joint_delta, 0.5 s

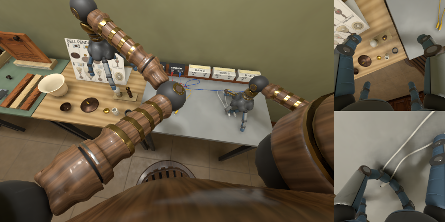R joints 99 71 -113 116 63 -80 114, 434 -527 5, -2 1 -100, 0 -100 -1, 5, tips 0 -11 160, 140 0 163, 0 14 164, -132 0 168. L joints -53 69 69 107 -74 -115 44, 657 166 287, 0 0 -100, 0 -100 0, 195, tips 0 110 179, 110 0 179, 0 -110 179, -110 0 179. Torso joints 424. Base. Camera 98 -15 799, 47 -8 -88, -18 -98 0

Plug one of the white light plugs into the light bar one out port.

R493503502501504488507495t500502499i492500506m500490492r512500507 L500500499500499500500500 B500500500
